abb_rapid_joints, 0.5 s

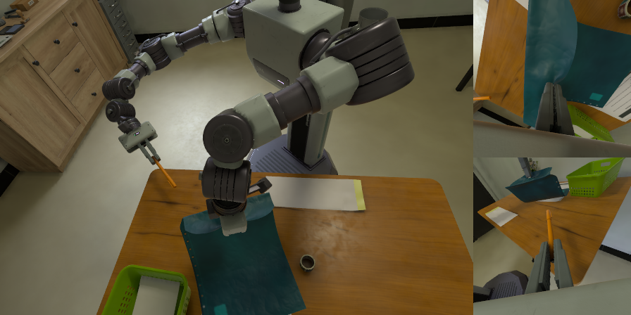R joints 75 34 -75 73 -45 39 -130, 608 -18 823, 0 93 -36, 100 0 0, 9. L joints -45 145 34 87 -57 41 111, 555 320 876, 3 -14 -99, 43 89 -11, 2. Torso joints 523. Camera 640 561 1450, -30 -53 -79, -78 61 -12
T_ROB_R: MoveAbsJ [75.3,34.2,-74.7,73.3,-45.4,39.3,-129.8], vmax, fine, tool0;
T_ROB_R: g_MoveTo 8.7;
T_ROB_L: MoveAbsJ [-45.0,144.7,34.0,86.5,-57.4,41.0,111.0], vmax, fine, tool0;
T_ROB_L: g_MoveTo 1.5;
Set_torso [522.6];

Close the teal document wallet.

T_ROB_R: g_MoveTo 0.3;
T_ROB_L: MoveAbsJ [-43.8,146.4,30.1,80.5,-58.6,45.9,104.2], vmax, fine, tool0;
T_ROB_L: g_MoveTo 0.4;
